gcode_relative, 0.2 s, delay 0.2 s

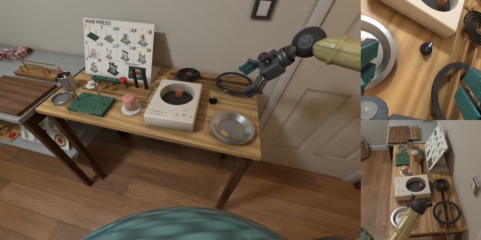R 676 -318 1004, 28 55 -79, 96 -20 21, 112. Camera 130 -9 1400, 68 -6 -73, -9 -100 0

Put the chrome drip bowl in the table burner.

G91 G1 X-14.7 Y1.7 Z2.1 A1.8 B4.0 C1.2 S112.0
